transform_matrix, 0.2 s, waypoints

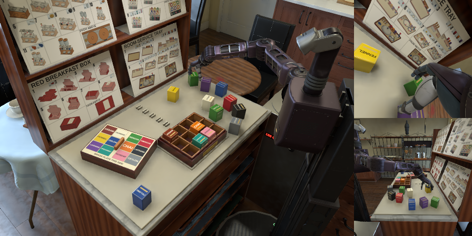R 545 -477 128, -4 -5 -100, 82 -57 0, 68, tips 13 -1 105, 20 79 106, 5 80 106, -9 34 55, -18 33 50. Base. Camera 277 918 994, 19 -74 -64, -96 -28 3
matrix: 0.573 0.819 -0.041 0.545 0.817 -0.574 -0.052 -0.477 -0.066 -0.003 -0.998 0.128; gripper: 0.068; thumb: 0.013 -0.001 0.105; index: 0.020 0.079 0.106; middle: 0.005 0.080 0.106; ring: -0.009 0.034 0.055; little: -0.018 0.033 0.050
base: 0.000 0.000 0.000

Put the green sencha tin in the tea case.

matrix: 0.760 0.650 -0.023 0.560 0.649 -0.760 -0.025 -0.529 -0.034 0.004 -0.999 0.127; thumb: 0.013 -0.002 0.105
